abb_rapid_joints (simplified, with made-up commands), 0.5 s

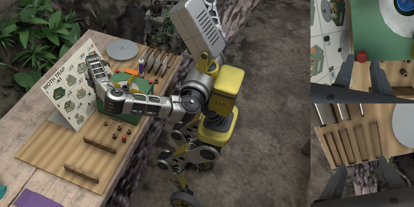R joints 114 65 -106 94 -80 95 -62, 446 -364 217, 0 0 -100, 100 1 0, 55. L joints 105 30 -108 78 -75 83 -60, 526 167 167, 0 0 -100, -97 25 0, 29. Torso joints 348. Base. Camera -113 1003 1289, 24 -60 -76, -92 -40 3
T_ROB_R: MoveAbsJ [113.9,64.7,-105.7,94.2,-79.6,95.2,-62.1], v10, fine, tool0;
T_ROB_R: g_MoveTo 55.4;
T_ROB_L: MoveAbsJ [104.9,30.5,-107.6,78.2,-75.3,82.9,-59.7], v10, fine, tool0;
T_ROB_L: g_MoveTo 28.6;
Set_torso [348.1];
Set_base [0.0,0.0,0.0];

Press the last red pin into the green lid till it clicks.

T_ROB_L: MoveAbsJ [109.2,45.1,-110.4,99.2,-77.2,81.5,-53.7], v200, fine, tool0;
T_ROB_L: g_MoveTo 32.6;
